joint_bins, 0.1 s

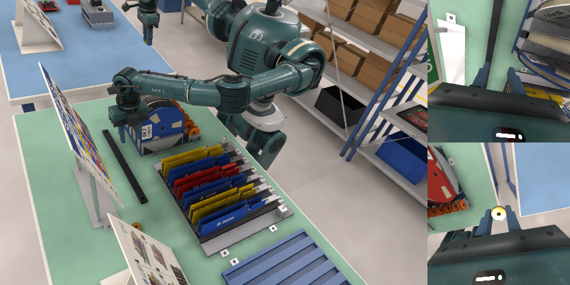R joints 137 88 -123 126 -80 100 -141, 320 -369 216, 0 0 -100, -1 -100 0, 29. L joints 92 13 -102 66 97 -80 -37, 554 60 106, 0 0 -100, -100 -2 0, 40. Torso joints 493. Base. Camera 794 794 783, -47 -59 -66, -85 51 14

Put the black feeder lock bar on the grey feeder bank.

128 128 128 128 128 128 128 0 126 124 129 117 128 128 122 92 128 128 128 128
